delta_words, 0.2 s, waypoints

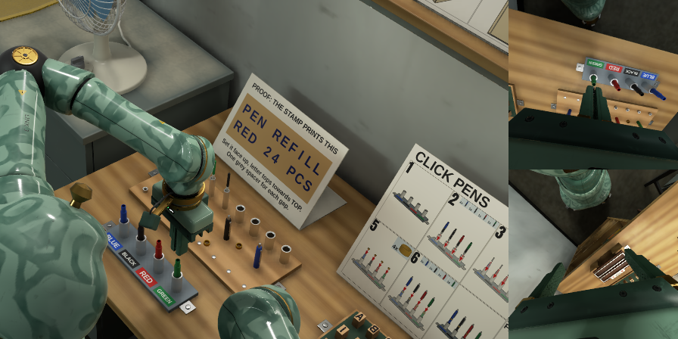R 79 915 511, 0 100 0, -21 0 98, 110. L -26 1024 893, -1 100 0, -67 -1 74, 4. Base. Camera 1159, 7 68 73, 99 -10 0

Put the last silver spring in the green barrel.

R right 0 L down 7 away 1 close 4 B500500500
